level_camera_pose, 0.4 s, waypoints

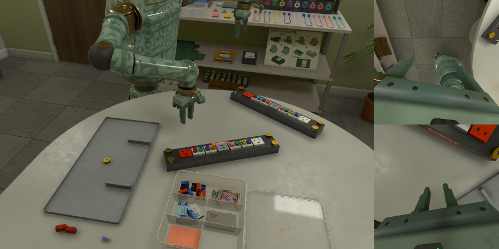R 4 676 930, 0 100 1, -65 1 -76, 32. L 288 530 1506, 0 100 0, -47 0 -89, 110. Base. Camera 763, 1 61 80, 100 -1 0
R501669483500600501435501424032 L572632627500600500453500411110 B500500500

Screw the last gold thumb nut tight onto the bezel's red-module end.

R466669460499600500467500405032
